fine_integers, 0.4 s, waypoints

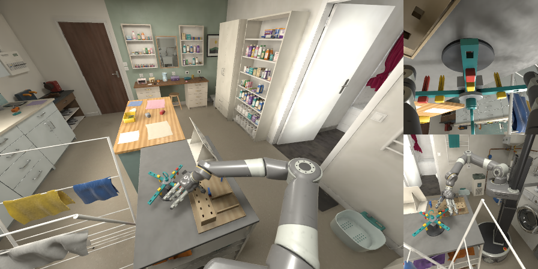R 490 363 986, 13 52 -84, -92 38 9, 152, tips 0 -92 176, 30 124 158, 0 90 179, -30 122 159. Base. Camera 27 169 1738, 80 12 -58, 14 -99 0
49026,36312,98558,-14581,22407,5324,15230,0,-9221,17634,3034,12368,15798,0,8994,17855,-3034,12227,15923,0,0,0

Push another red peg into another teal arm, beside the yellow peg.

49309,34743,100522,-14151,23807,5847,13014,0,-7714,17588,3034,12463,15744,0,7362,17763,-3034,12428,15722,-5,1,2
